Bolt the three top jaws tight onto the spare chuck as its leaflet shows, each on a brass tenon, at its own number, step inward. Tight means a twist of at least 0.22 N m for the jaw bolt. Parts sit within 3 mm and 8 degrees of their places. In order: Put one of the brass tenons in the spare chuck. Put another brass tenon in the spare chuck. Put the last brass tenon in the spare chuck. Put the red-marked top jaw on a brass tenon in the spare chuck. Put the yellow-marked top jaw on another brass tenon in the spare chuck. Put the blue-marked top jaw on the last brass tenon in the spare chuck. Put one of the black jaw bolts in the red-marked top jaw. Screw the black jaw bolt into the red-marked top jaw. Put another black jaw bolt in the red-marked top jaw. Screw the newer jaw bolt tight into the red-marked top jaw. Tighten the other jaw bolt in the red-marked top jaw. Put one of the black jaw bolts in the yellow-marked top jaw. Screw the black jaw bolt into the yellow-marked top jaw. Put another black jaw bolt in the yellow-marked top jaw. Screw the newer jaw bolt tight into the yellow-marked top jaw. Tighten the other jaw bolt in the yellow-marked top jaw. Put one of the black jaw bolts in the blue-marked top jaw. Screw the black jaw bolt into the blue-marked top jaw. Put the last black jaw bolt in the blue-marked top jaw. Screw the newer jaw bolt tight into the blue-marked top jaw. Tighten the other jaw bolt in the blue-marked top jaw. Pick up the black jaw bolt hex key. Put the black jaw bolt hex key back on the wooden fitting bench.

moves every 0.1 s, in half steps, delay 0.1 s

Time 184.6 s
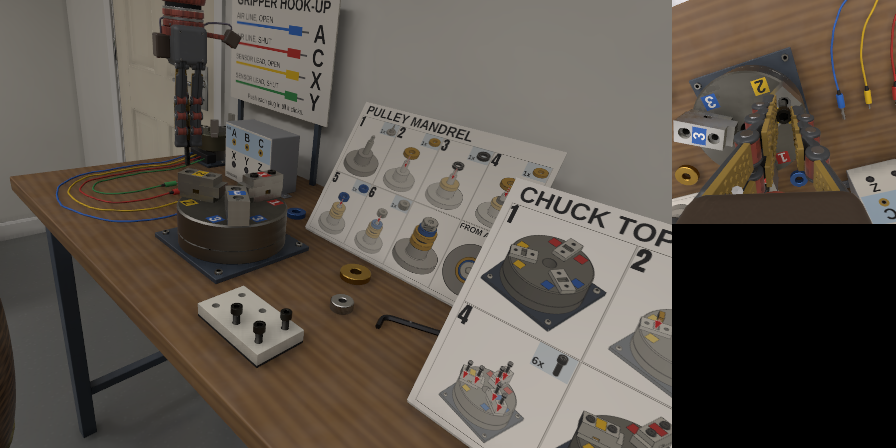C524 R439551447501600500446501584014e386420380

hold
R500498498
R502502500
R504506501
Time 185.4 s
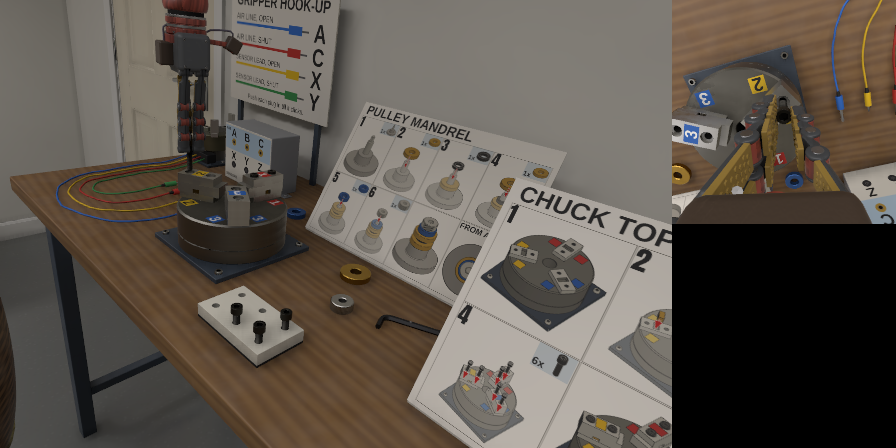C524 R440554448500600500445500583014e387421382

R499508498
R499508498
R499508498
R499508498
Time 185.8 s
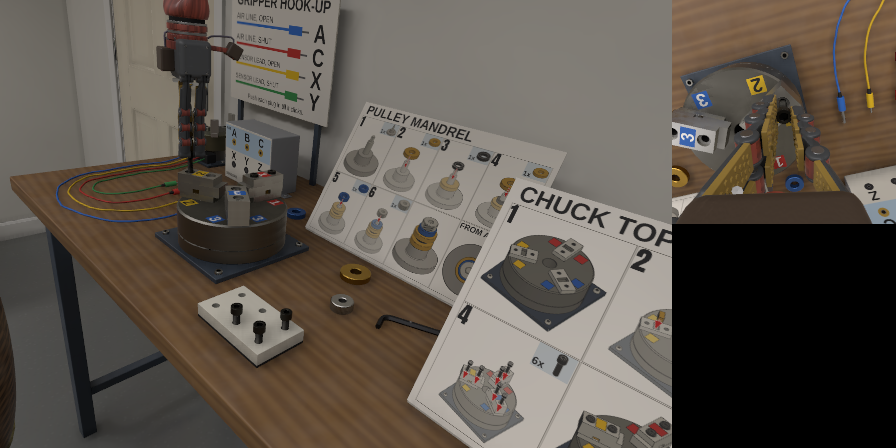C524 R440556448500600500445500583014e389423383

R499510498
R499508498
R499508498
R500508498
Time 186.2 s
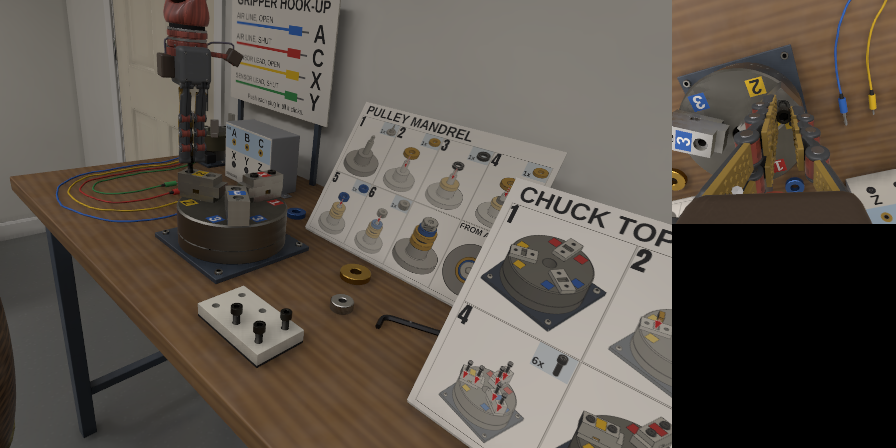C524 R440559448500600500445500583014e389423384

R500508498
R500508498
R499508498
R499508498
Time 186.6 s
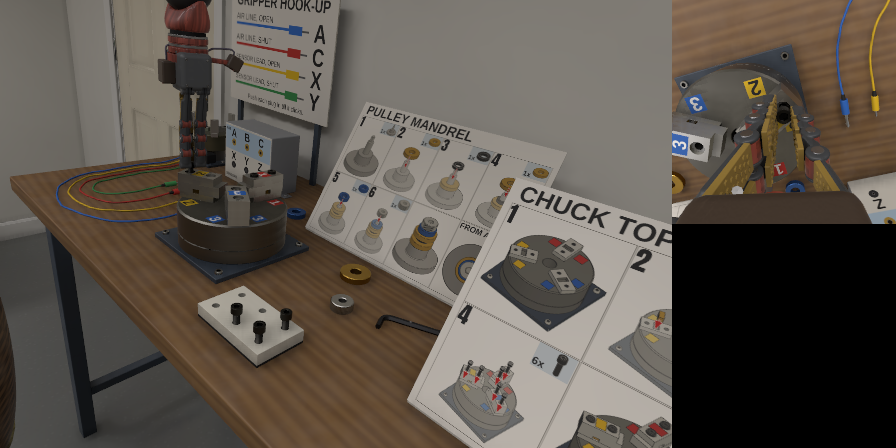C524 R440561448500600500445500583014e390424385

R499508498
R498506500
R498496500
hold
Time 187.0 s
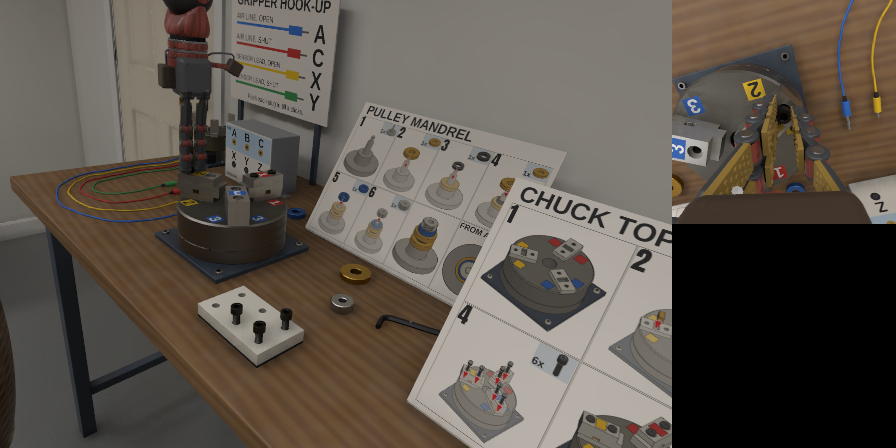C524 R440563448500600500445500583014e391425386

hold
hold
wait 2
R498496500500548500500
R500498500500598500500
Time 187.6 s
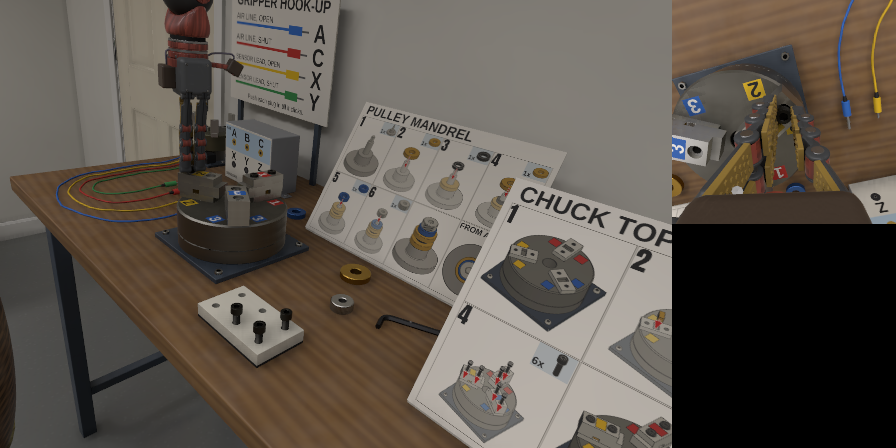C524 R440563448500600500445500583014e391425386

R500498500500616500500
R500498500500618498500
R500498500500618498500
R500498500500618500500
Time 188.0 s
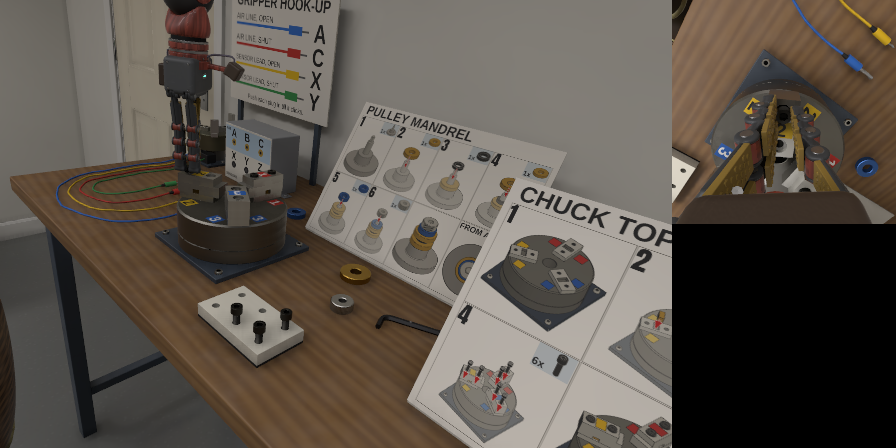C524 R440563448500600500520500598014e391425386

R500498500500618500500
R500498498500620500500
R500498498500620500500
R500498498500618500500
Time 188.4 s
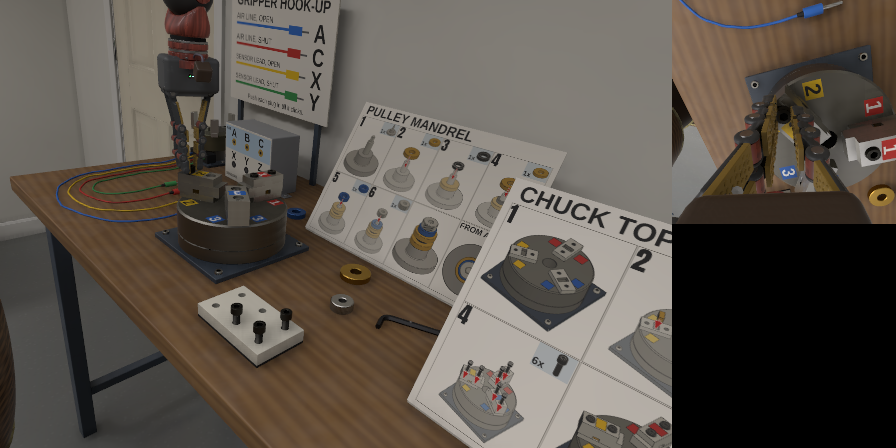C524 R440563448500600500588500547014e391425386

R499498498500618500500
R499498498500618500500
R499498498500618500500
R499498498500618500500
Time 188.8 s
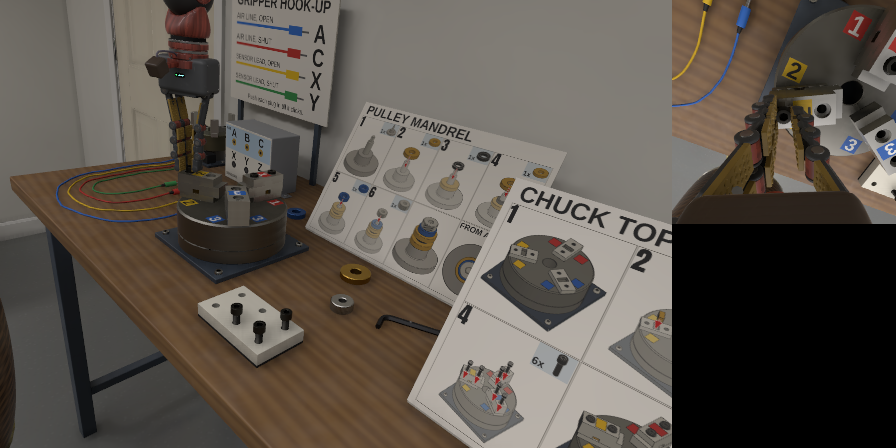C524 R440563448500600500592500461014e391425386

R499498498500616500500
R499498498500616500500
R499498498500618500500
R499498498500618500500
